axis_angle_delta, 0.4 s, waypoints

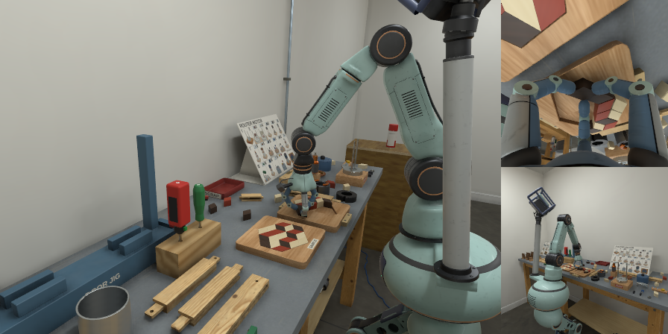R 324 30 35, -1 -13 -99, 51 -86 11, 28, tips 0 -23 132, 18 10 133, -19 11 133. Base. Camera 21 1004 487, 44 -85 -29, -89 -46 2

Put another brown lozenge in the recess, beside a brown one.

position: 0.0 -0.1 -0.2; rotation: 0.01 -0.12 -0.99 0.4; gripper: 2.4; thumb: 0.0 0.2 -0.1; index: -0.1 -0.1 0.0; middle: 0.2 -0.2 -0.2
base: 0.0 0.0 0.0
